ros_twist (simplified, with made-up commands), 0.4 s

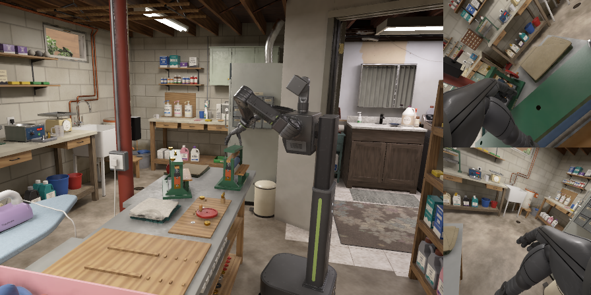R 563 -411 334, 28 29 -92, 86 -49 11, 81, tips 12 -9 104, 18 86 105, 4 88 106, -11 87 102, -23 86 87. L 488 33 272, -2 9 -100, -97 -24 0, 81, tips 12 9 103, 18 -88 105, 3 -89 105, -11 -90 102, -23 -87 86. Base. Camera -395 1860 667, 46 -86 -20, -88 -47 2

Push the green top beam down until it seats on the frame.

right_twist: {linear: {x: -0.033, y: 0.244, z: 0.009}, angular: {x: -0.22, y: 0.05, z: 0.54}}
right_gripper: {position: 0.081}
right_thumb: {thumb_x: 0.000, thumb_y: 0.000, thumb_z: 0.000}
right_index: {index_x: 0.000, index_y: 0.000, index_z: 0.000}
right_middle: {middle_x: 0.000, middle_y: 0.000, middle_z: 0.000}
right_ring: {ring_x: 0.000, ring_y: 0.000, ring_z: 0.000}
right_little: {little_x: -0.001, little_y: 0.003, little_z: 0.000}
left_twist: {linear: {x: -0.036, y: 0.134, z: 0.025}, angular: {x: 0.04, y: -0.09, z: 0.03}}
left_gripper: {position: 0.081}
left_thumb: {thumb_x: 0.000, thumb_y: 0.000, thumb_z: 0.000}
left_index: {index_x: 0.000, index_y: 0.000, index_z: 0.000}
left_middle: {middle_x: 0.000, middle_y: 0.000, middle_z: 0.000}
left_ring: {ring_x: 0.000, ring_y: 0.000, ring_z: 0.000}
left_little: {little_x: 0.000, little_y: 0.000, little_z: 0.000}
cmd_vel: {linear: {x: 0.000, y: 0.000}, angular: {z: 0.000}}
